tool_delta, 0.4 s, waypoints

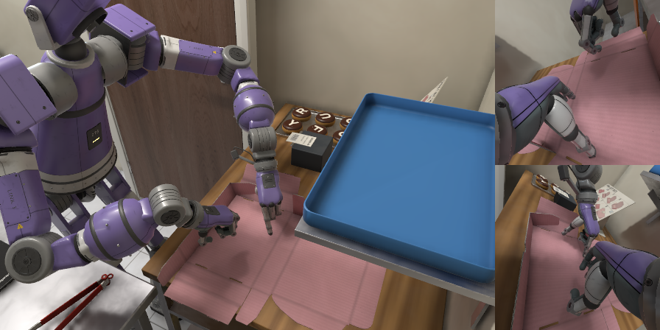R -102 744 650, 6 100 3, 86 -6 50, 26, tips 16 18 108, 16 75 108, 6 44 73, -10 41 66. L 19 784 756, 1 100 -2, -16 2 99, 70, tips 15 12 123, 15 -103 125, 6 -44 75, -10 -40 66. Base. Camera 818, -3 62 79, 100 4 0

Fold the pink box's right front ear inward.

R519415491495501500503t501498498i500503499m500500501r500500501 L521516516498501500501t500499500i500498499m500500499r500500500 B500500500
